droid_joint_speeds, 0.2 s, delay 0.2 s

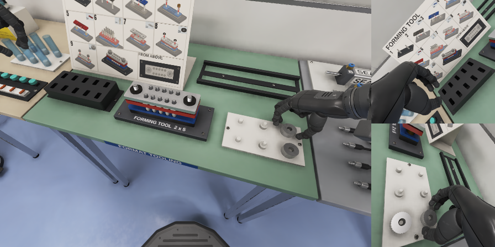R joints 119 85 -104 130 90 -56 7, 407 -273 27, 0 0 -100, 78 62 0, 46, tips 15 17 124, 24 78 125, 6 78 125, -10 40 66, -21 39 59. L joints 125 73 -91 88 108 -73 -15, 530 392 181, 7 -4 -100, -84 53 -8, 18, tips 15 -30 125, 24 -63 126, 6 -63 125, -10 -40 66, -21 -39 60. Torso joints 176. Camera 158 0 396, 58 0 -81, 0 -100 0

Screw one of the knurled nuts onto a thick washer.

[0.00, 0.00, 0.00, 0.00, 0.00, 0.00, 0.00, 0.56, 0.000, -0.014, 0.001, 0.000, 0.005, 0.000, 0.000, 0.006, 0.000, 0.000, 0.000, 0.000, 0.000, 0.000, 0.000, 0.00, 0.00, 0.00, 0.00, 0.00, 0.00, 0.00, 0.81, 0.000, 0.000, 0.000, 0.000, 0.000, 0.000, 0.000, 0.000, 0.000, 0.000, 0.000, 0.000, 0.000, 0.000, 0.000, 0.000]
